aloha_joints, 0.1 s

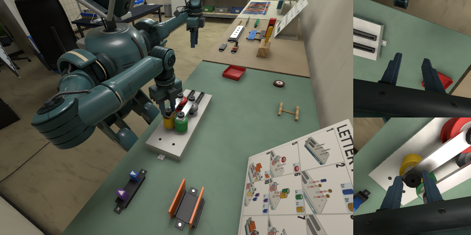R joints 105 43 -89 126 -75 93 -72, 337 -131 132, 0 0 -100, 42 91 0, 35. L joints 116 68 -74 128 -56 113 -107, 284 265 244, 1 0 -100, -9 100 0, 37. Torso joints 285. Base. Camera 587 -521 542, -34 63 -70, 90 44 -5
[2.016, 1.193, -1.298, 2.236, -0.985, 1.978, -1.862, 0.34, 1.829, 0.751, -1.558, 2.194, -1.304, 1.617, -1.261, 0.32, 0.285, 0.000, 0.000, 0.000]

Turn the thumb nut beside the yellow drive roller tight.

[2.017, 1.191, -1.298, 2.237, -0.984, 1.978, -1.859, 0.34, 1.829, 0.752, -1.558, 2.195, -1.304, 1.616, -1.253, 0.00, 0.285, 0.000, 0.000, 0.000]
